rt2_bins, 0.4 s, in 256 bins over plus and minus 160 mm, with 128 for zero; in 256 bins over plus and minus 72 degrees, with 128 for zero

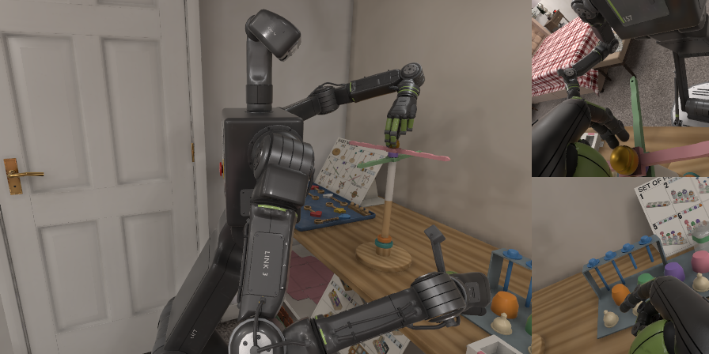R 397 -255 971, 19 85 -49, 98 -19 4, 47, tips 15 4 125, 16 89 126, 6 43 74, -10 40 66, -21 39 60. L 458 159 1200, 0 0 -100, 64 77 0, 39, tips 15 -19 124, 24 -74 126, 6 -74 125, -10 -41 61, -21 -39 56. Base. Camera -79 -857 1383, 13 95 -27, 99 -14 0

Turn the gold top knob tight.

0 128 128 128 128 128 128 131 128 128 128 128 128 128 128 128 128 128 128 128 128 128 128 128 128 128 129 128 189 153 128 128 128 128 128 128 128 128 128 128 128 130 128 128 129 128 128 128
